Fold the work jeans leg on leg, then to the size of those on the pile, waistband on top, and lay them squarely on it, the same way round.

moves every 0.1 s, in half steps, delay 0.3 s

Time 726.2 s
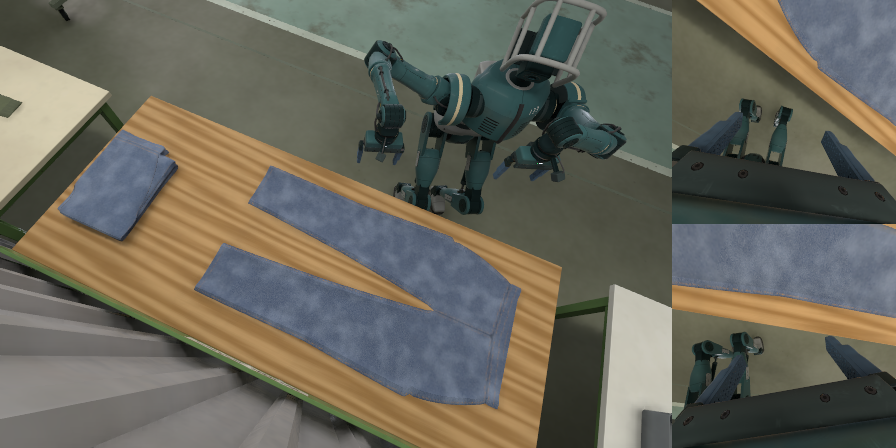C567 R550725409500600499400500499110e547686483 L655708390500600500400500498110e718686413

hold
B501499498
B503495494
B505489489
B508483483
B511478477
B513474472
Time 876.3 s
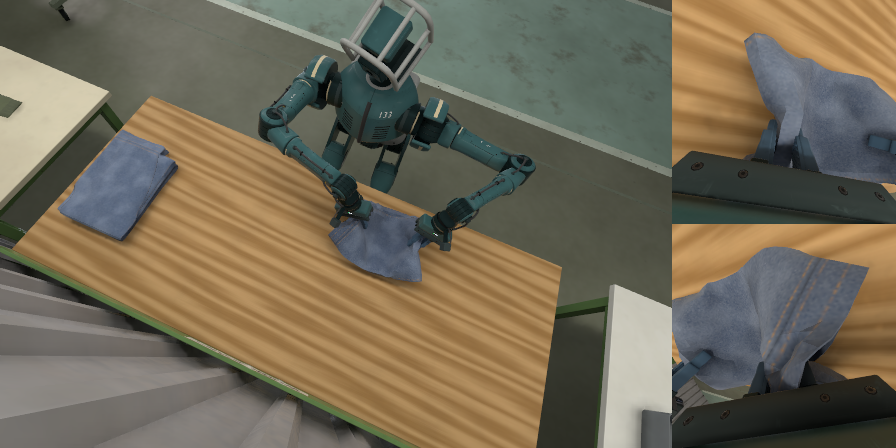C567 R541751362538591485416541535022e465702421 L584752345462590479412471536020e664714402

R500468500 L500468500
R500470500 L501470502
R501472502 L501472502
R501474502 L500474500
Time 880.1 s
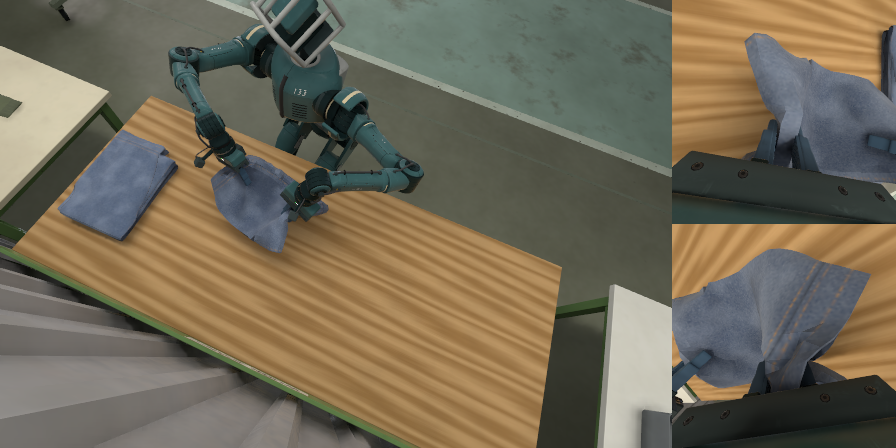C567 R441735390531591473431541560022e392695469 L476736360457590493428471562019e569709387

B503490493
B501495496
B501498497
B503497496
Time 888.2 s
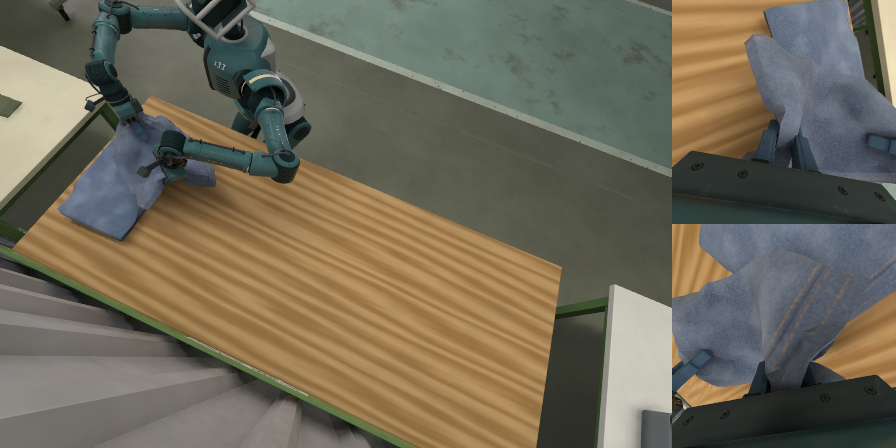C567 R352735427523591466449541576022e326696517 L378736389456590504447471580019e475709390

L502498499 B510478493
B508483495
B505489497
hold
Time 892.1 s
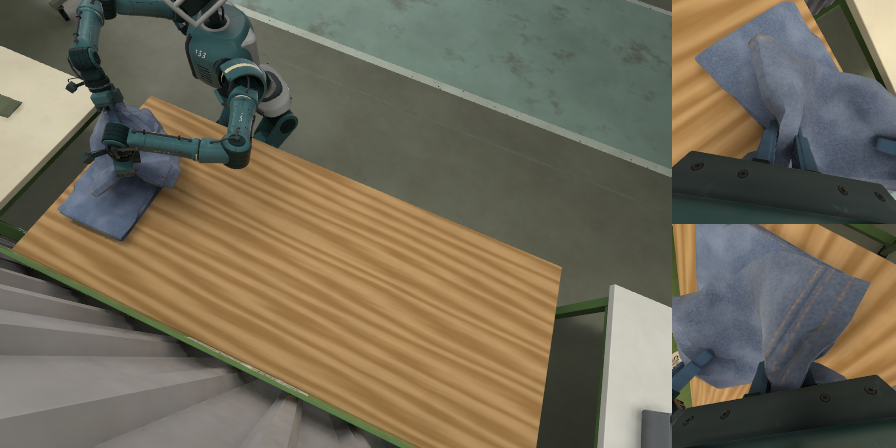C567 R332736435512591461473541587021e311693530 L346737391462592507471481594018e439705397

R499498488499518498500 L473500482491518498500e466486503
R499498488500518500500 L471500483491518498500
R499498488498518501500e514486490 L471498485492518500500
R498498486498518501500e514486492 L471500485492516500500
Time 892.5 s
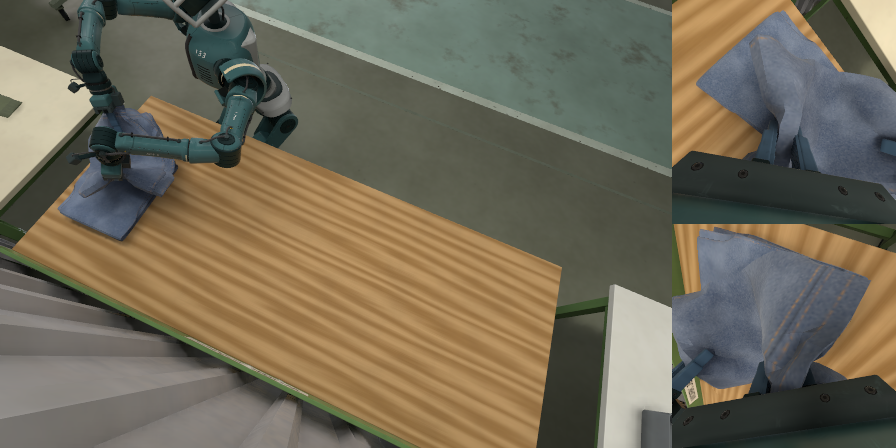C567 R332736433508591459484541590021e313692529 L340737388464593507483486597018e433704397

R498498486500518500500 L471500485492516500500
R498498486500518500500 L471498485492518500500
R498500486500518500500 L473500484492518500500
R498500486498518501500 L472500487492516500500
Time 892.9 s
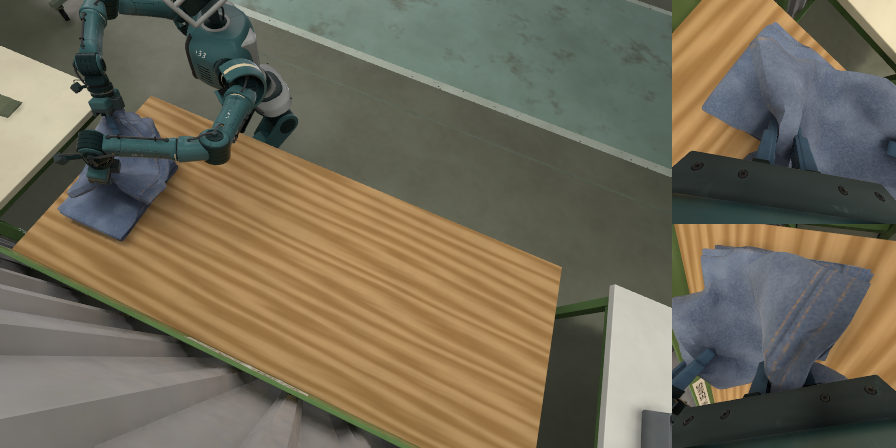C567 R332737429502591458495542591021e316690526 L334737384465594506495492600018e425702398

R498498486498518501500 L472498487492516502500
R498498486499516498500 L474498486492516502500
R500498485500516500500 L474500488492516502500
R498500486500516500500 L475500490494516502500
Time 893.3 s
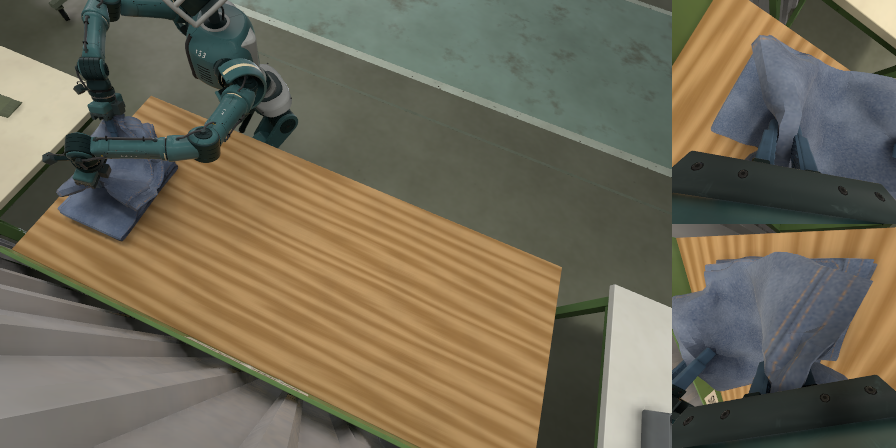C567 R331737426496591458507542591021e319689523 L328738381466594505508497600018e417702399

R498498486498516501500 L477500490494514502500
R498498486498514501500 L479498489494514502500
R501498487498514501500 L479498491492514502500
R499498488499514498500 L481498492494512502500
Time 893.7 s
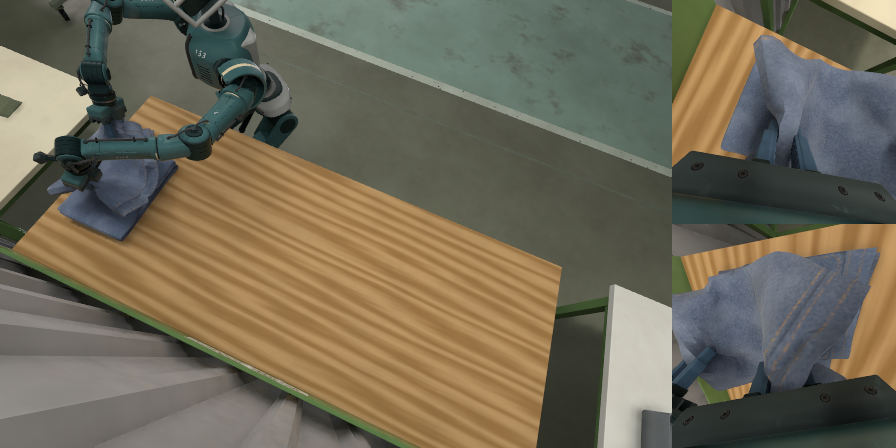C567 R331737423492591459518542589021e322689520 L322738378466594505520502598018e411702401

R499498488500512500500 L482500494494510502500
R499498490500510500500 L484500494494510502500
R500498492500510500500 L486498493494510502500
R498496492498510501500 L486496495496508501500
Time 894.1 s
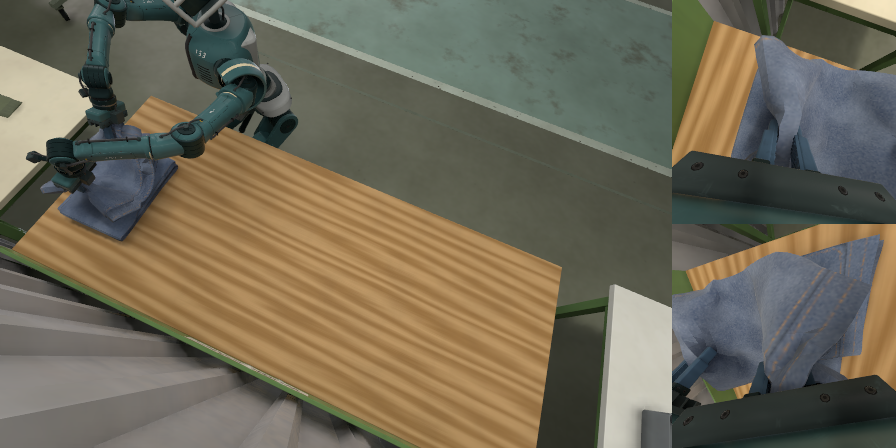C567 R331738420488591460526542587021e325689517 L318738376465594505528506596017e405703402

R500498492498508501500 L489498497496508501500
R500496494500506500500 L491498496
R501498496500506500500 L493498498498506501500
L496498499498504501490
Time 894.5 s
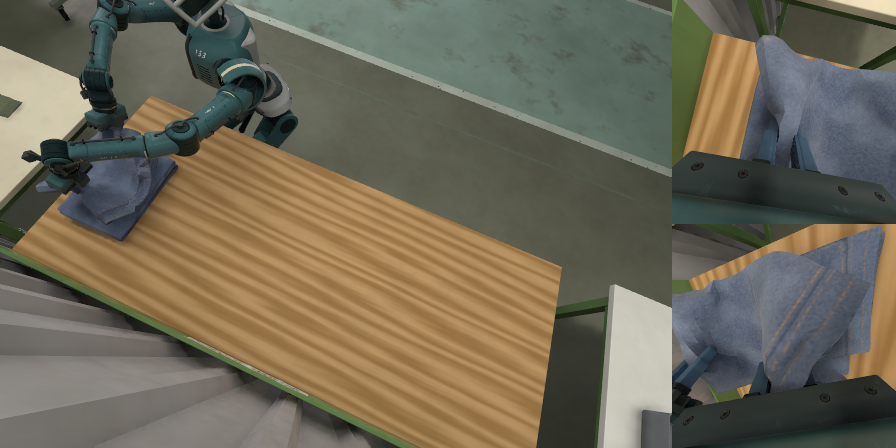C567 R330738418485591460532542585021e328690514 L315739375465594504535509593017e401703404

R500496500
hold
hold
hold
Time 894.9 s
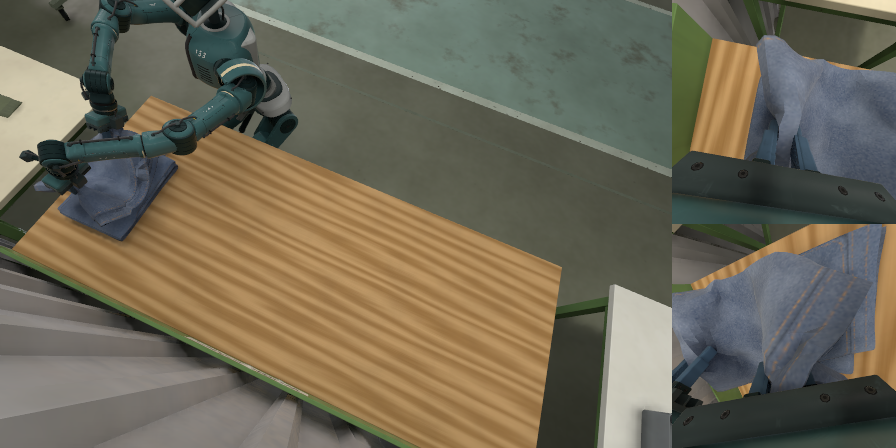C567 R330738417484591461534542584021e330690513 L313739374465593504538510592016e398703405

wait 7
R501502502 L500502500
R501506502 L500506500
R500510500 L500510500
R500512500e500500500 L500510500e504498499
R502514501 L500514500
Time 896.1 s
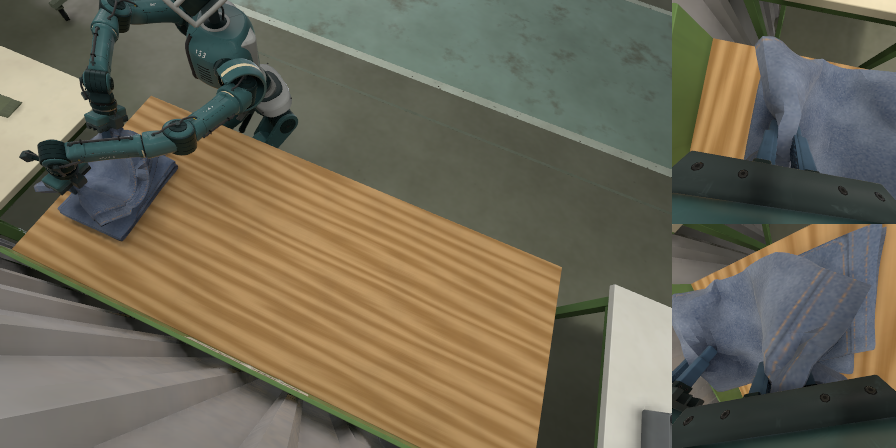C567 R330738417484591461534542584021e329690513 L313739374465593504537511592016e398703405

R501514504 L500516500
R501518502 L500520500
R501520502 L500518500
R501520502 L500520500
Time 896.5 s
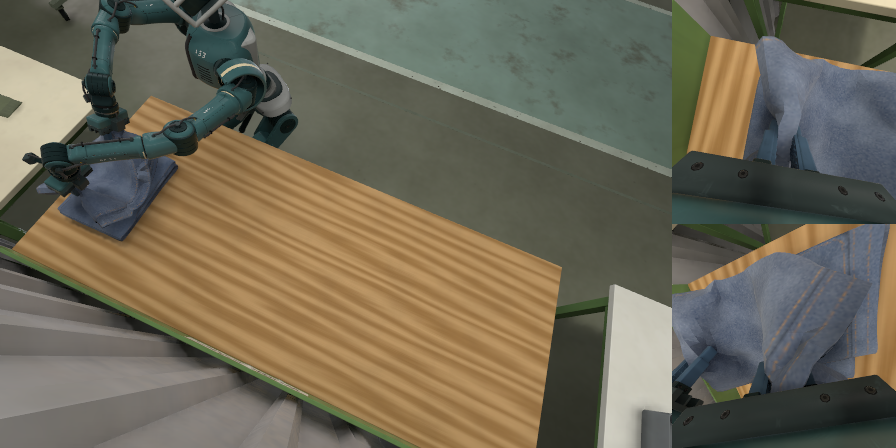C567 R330741417484591461534542584021e329691513 L313742374465593504537511592016e399704405

R501520502 L500522500
R501522502 L500524500
R501522502 L500522500
R501520504499502498500 L499522498
